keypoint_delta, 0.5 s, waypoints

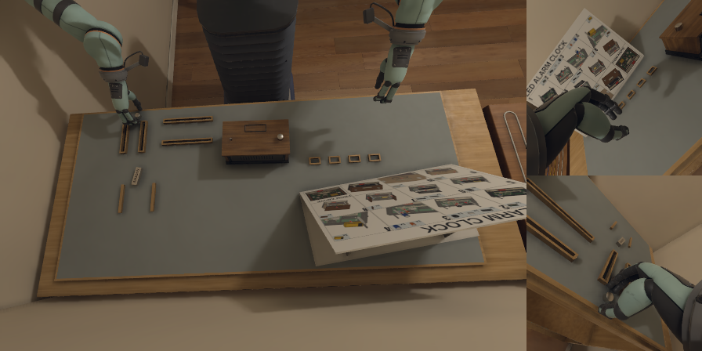R -414 658 377, 0 100 0, -14 0 -99, 30, tips 13 18 105, 20 60 105, 5 60 105. L 258 546 360, 0 100 0, 4 0 100, 21, tips 13 -22 105, 20 -56 106, 5 -56 105. Base. Camera 682, -5 96 26, 100 5 0

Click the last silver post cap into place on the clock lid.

R501500500495500486500500514t500508500i500493500m500493500 L500500500500500505500500496t500500500i500500500m500501500 B500500500
